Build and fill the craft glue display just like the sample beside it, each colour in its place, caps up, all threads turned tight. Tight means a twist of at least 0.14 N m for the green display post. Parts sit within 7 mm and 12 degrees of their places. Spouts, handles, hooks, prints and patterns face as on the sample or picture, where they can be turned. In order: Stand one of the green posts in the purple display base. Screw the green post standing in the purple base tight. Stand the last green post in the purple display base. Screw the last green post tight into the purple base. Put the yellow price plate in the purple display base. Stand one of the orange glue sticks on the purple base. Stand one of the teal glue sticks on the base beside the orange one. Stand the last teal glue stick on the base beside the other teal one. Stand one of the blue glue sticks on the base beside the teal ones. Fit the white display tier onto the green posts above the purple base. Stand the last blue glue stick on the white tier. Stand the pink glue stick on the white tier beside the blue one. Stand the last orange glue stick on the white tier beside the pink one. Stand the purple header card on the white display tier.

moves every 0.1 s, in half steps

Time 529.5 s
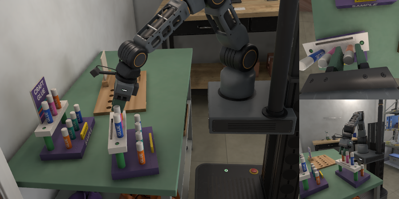C529 R459631466461592497491500600030e544552510

R500496500
R502482500
R504458501500502498500
R505424505500504500500
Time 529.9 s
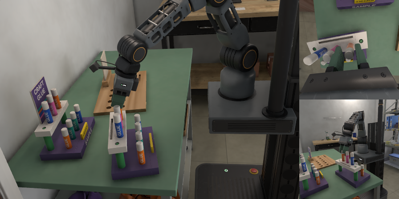C529 R460624466462592497492500600030e545551511

R506396515500508500500
R501384533499516502500
R494396555499530504494
R484432582501548506500
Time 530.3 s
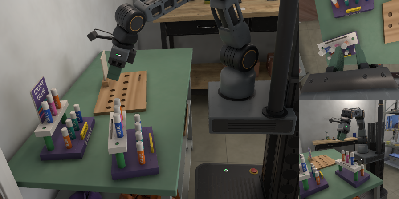C529 R459602475460591503509501600030e551547516

R474468607504562507500
R467500621504570507500
R465518629504574509500
R467528631506574509500
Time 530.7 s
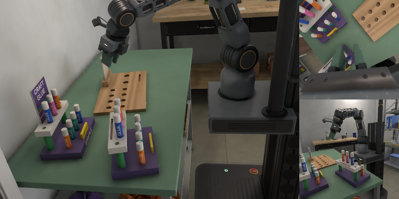C529 R452602501462589526557500582024e549547520

R467528631506570507500
R466526629507564504500
R466526629507560504500
R466528627507552504500
